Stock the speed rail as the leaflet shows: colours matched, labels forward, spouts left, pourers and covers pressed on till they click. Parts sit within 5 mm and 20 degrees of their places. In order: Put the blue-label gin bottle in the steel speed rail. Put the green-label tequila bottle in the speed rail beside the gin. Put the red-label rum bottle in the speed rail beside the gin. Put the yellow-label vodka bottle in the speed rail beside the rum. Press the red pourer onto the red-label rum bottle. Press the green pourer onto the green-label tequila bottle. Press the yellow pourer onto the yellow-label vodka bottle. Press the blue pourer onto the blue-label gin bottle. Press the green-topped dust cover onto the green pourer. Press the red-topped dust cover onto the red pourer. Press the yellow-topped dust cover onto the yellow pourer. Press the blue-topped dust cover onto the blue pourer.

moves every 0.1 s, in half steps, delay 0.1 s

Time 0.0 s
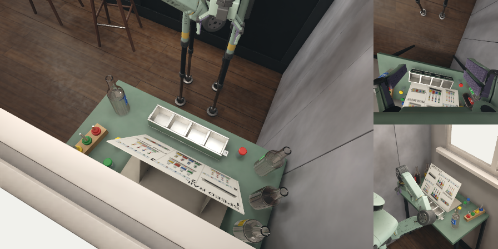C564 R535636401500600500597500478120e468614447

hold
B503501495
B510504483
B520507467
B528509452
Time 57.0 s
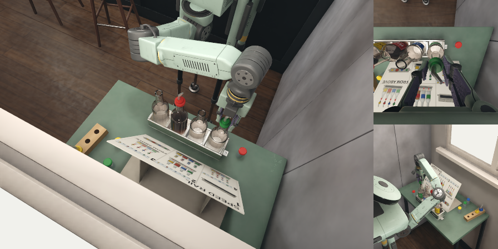C564 R541652327500600499589500454034e476627378

R501502498
hold
hold
R500494500500500500508
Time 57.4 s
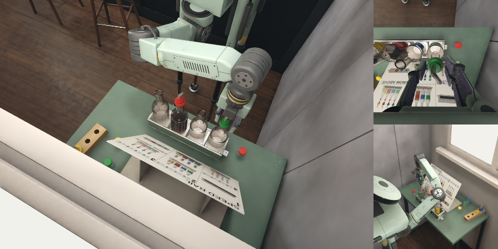C564 R541653326500600500589500454046e476627378

R500476500
R499456497
R492448483497502501500
R481454463497504503500
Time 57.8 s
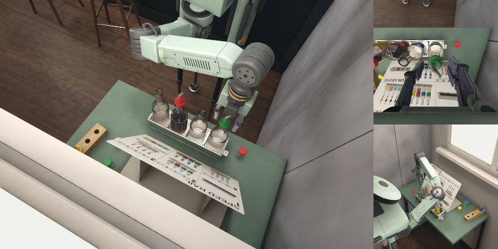C564 R541648326500600500589500454054e478625378

R460468446494506504500
R438484441494508504500
R411498453494510504500
R391508471494510504500
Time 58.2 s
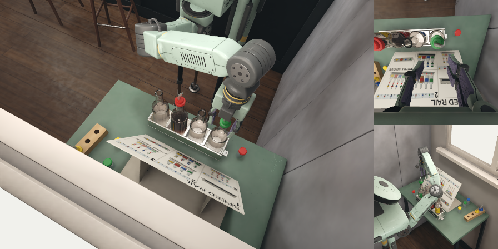C564 R533640316498600497587500450054e481621378

R379514494494510504500
R372516510497510503500
R371516521497508501500
R372516525497508503500
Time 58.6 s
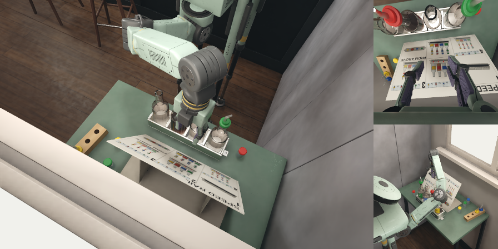C564 R507643313496600494583500444054e468624385

R371514532497508503500
R373512533497508503500
R371514532498508504500
R374516531498506504500
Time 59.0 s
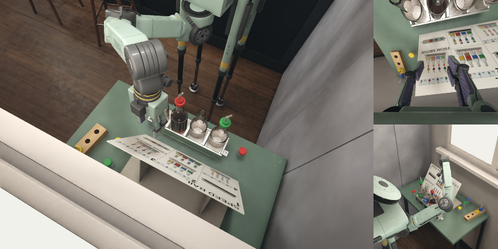C564 R479646319494599491579499439054e453627399

R374520524498506504500
R377526519498506504500e473500552
R376536510499506502500e479500543
R377542502499506502500
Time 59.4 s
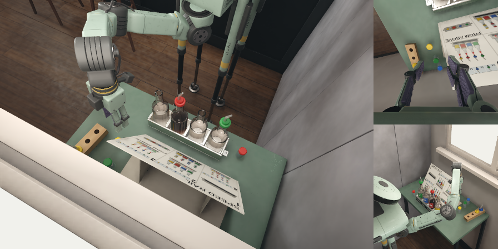C564 R451651325492599490576500435054e445630411

R384556492499506502500
R390566483499504502500
R399574476499504502500
R411580475499504502500
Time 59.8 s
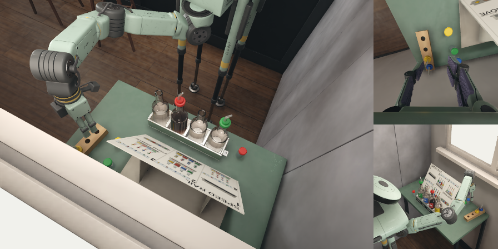C564 R425662324491599490574500432054e442635412

R433580478
R460570483499502502500
R481546488
R496520494
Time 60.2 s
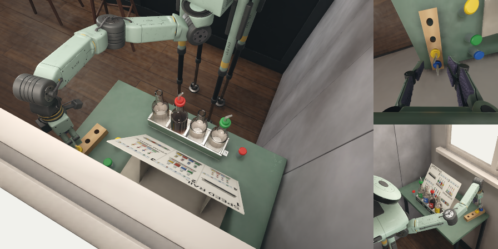C564 R409679319491599491572500431054e442644408

hold
R500502500
R501502498
hold
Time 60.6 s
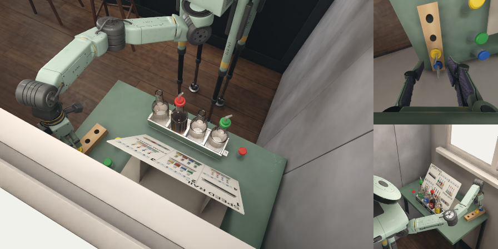C564 R409681319490599490572500431054e441645408

hold
hold
R501524498
R499548497
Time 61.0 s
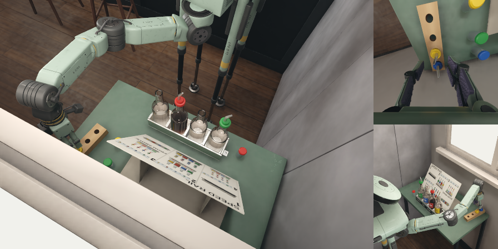C564 R409682318490599490572500431054e441645408

R495566496
R495572496
R496560494
R497538497500500500460
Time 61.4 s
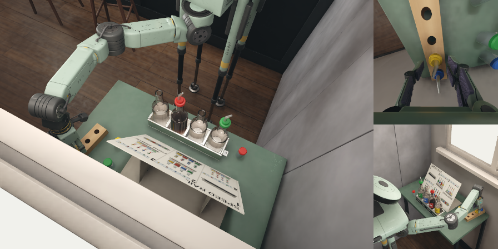C564 R408698317490599490572500431054e439653409

R500520500500500500460
R500508500500500500460
R498502499500500500460
R500500500500500500460
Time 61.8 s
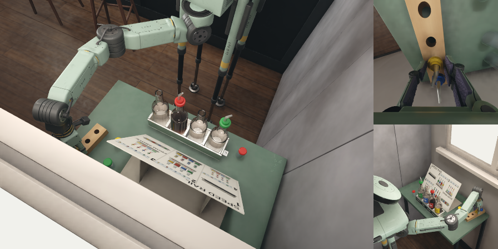C564 R408700317490599490572500431037e439654409

hold
hold
hold
hold
